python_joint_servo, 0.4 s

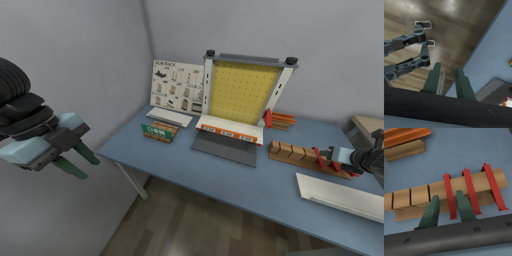R joints 111 92 -97 115 43 -48 65, 509 -537 102, 64 -23 -73, -34 -94 -1, 32. L joints 109 64 -56 128 -70 102 -35, 377 251 242, -8 -21 -97, 97 -22 -3, 28. Torso joints 337. Base. Head 0 43. Camera 219 0 522, 73 0 -69, 0 -100 0
right.servo_j([1.939, 1.599, -1.686, 2.012, 0.753, -0.836, 1.132])
right.gripper.move(0.032)
left.servo_j([1.905, 1.112, -0.974, 2.232, -1.226, 1.779, -0.617])
left.gripper.move(0.028)
torso.move(0.337)
base.move(0.000, 0.000, 0.000)
head.move(-0.001, 0.758)

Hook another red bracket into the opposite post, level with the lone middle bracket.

right.servo_j([1.874, 1.562, -1.724, 1.973, 0.646, -0.774, 1.232])
